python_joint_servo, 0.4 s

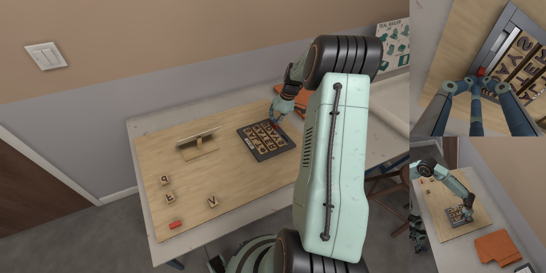R joints 38 46 80 6 49 -132, 455 -366 64, 0 0 -100, -1 100 0, 0, tips 0 -10 148, 4 3 146, -8 0 147. Torso joints 287. Base. Camera 41 180 711, 56 -25 -79, -40 -92 0
arm.servo_j([0.660, 0.804, 1.393, 0.108, 0.850, -2.307])
arm.gripper.move(0.000)
arm.move_thumb(0.000, -0.010, 0.148)
arm.move_index(0.004, 0.003, 0.146)
arm.move_middle(-0.008, 0.000, 0.147)
torso.move(0.287)
base.move(0.000, 0.000, 0.000)

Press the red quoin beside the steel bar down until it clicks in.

arm.servo_j([0.661, 0.814, 1.396, 0.109, 0.839, -2.309])
arm.move_thumb(0.000, -0.005, 0.145)
arm.move_index(0.002, 0.000, 0.144)
arm.move_middle(-0.002, -0.001, 0.144)
